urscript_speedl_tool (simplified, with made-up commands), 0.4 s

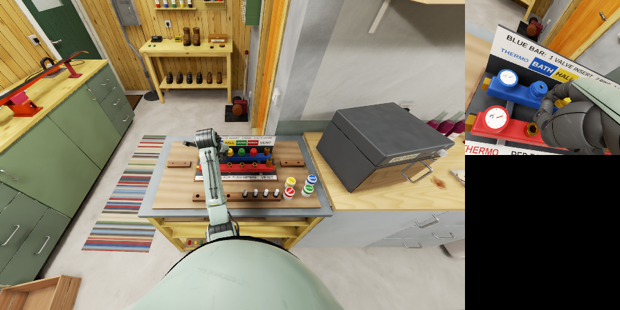R -81 668 524, -6 99 -16, 36 17 92, 0, tips 41 93 113, 37 132 145, 7 48 77, -13 45 71. Base. Head 7 49. Camera 1681, 0 75 66, 100 0 0

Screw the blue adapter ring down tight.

speedl(in_tool([0.001, -0.005, -0.031, 0.00, 0.00, 0.00]), a=5)
rq_move(255)
set_thumb([0.000, 0.000, 0.000])
set_index([0.000, 0.000, 0.000])
set_middle([0.000, 0.000, 0.000])
set_ring([0.000, 0.000, 0.000])
set_base([0.000, 0.000, 0.000])
set_head([0.00, 0.00])
